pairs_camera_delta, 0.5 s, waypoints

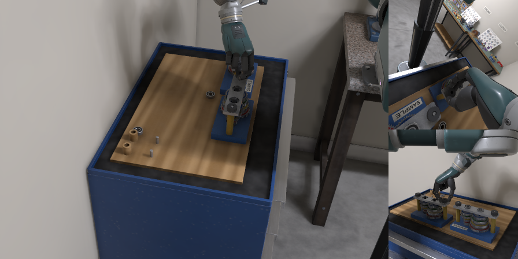R 130 -162 1338, -3 77 63, 32 61 -73, 19, tips 15 31 124, 24 64 125, 6 65 125, -10 43 56, -22 41 51. Base. Camera 831, 3 -78 -62

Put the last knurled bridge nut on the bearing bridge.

position x=+1 y=+0 z=+0 rotation rx=-2.2 ry=+43.3 rz=+35.6 grip=-15 thumb thumb_x=+1 thumb_y=+12 thumb_z=-4 index index_x=-1 index_y=-6 index_z=-2 middle middle_x=+0 middle_y=-7 middle_z=-3 ring ring_x=+0 ring_y=+0 ring_z=+0 little little_x=+0 little_y=+0 little_z=+0 | base forward=+0 left=+0 turn_left=+0.0
